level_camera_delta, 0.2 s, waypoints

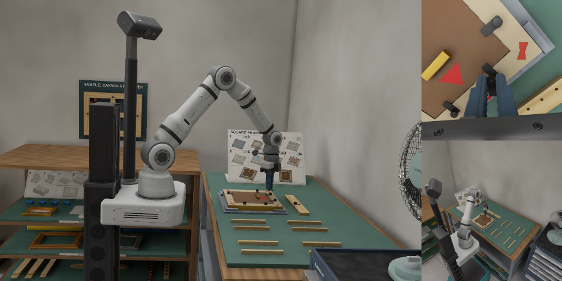R 293 482 1752, 1 100 0, 58 -1 82, 10. Base. Camera 567, 1 16 99, 100 -5 0

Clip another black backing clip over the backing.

R437500520500547501490 B500500500
